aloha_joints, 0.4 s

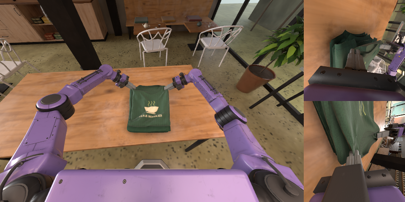R joints 62 24 123 45 -40 -91 -149, 644 -110 105, -2 82 -58, -1 58 82, 4. L joints 81 30 82 50 -19 -77 -154, 651 137 110, 2 -71 -70, 1 -70 71, 4. Torso joints 766. Base. Head 0 54. Camera 123 0 672, 58 0 -81, 0 -100 0
[1.419, 0.527, 1.436, 0.867, -0.339, -1.343, -2.684, 0.05, 1.085, 0.418, 2.139, 0.785, -0.698, -1.587, -2.596, 0.05, 0.766, 0.000, 0.000, 0.000, -0.001, 0.949]

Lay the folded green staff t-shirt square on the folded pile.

[1.389, 0.510, 1.468, 0.797, -0.288, -1.387, -2.725, 0.06, 1.079, 0.415, 2.140, 0.787, -0.696, -1.578, -2.602, 0.07, 0.766, 0.000, 0.000, 0.000, -0.001, 0.948]
